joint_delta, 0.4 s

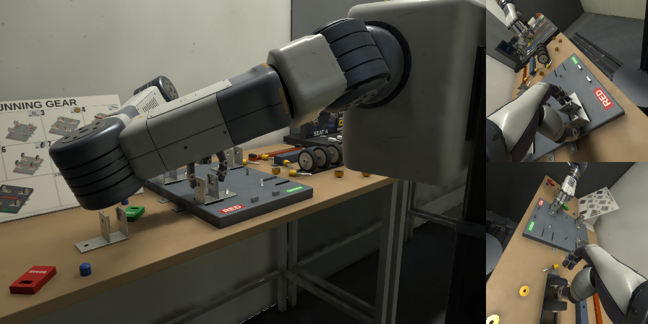R joints 54 88 -48 125 109 -63 -29, 404 -293 992, 1 0 -100, 47 88 0, 42, tips 15 18 124, 24 75 125, 6 75 125, -10 40 66, -22 39 60. L joints 58 50 -59 109 100 -76 -48, 451 141 905, 0 0 -100, 15 99 0, 57, tips 15 -11 125, 23 -82 125, 6 -83 126, -10 -40 65, -21 -39 59. Torso joints 657. Base. Camera -186 694 1164, 66 -71 -25, -73 -68 -2

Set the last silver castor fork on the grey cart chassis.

R500500500500500500500501t500500500i500500500m500500500r500500500l500500499 L516503510502515484508500t500501500m500500500r500500500l500500500
